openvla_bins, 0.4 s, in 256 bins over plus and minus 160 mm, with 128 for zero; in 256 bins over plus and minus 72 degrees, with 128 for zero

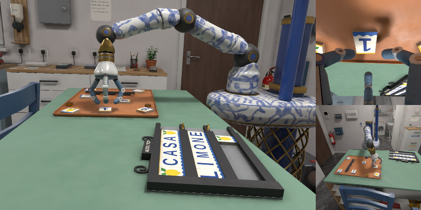R -189 -10 899, 2 100 -5, 93 -3 -36, 58, tips 0 -37 138, 32 18 138, -32 18 138. Base. Camera 259, 4 -97 -24

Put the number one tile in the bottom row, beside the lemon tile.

126 129 130 128 127 128 104 128 128 128 128 128 128 128 128 128 128 128 128
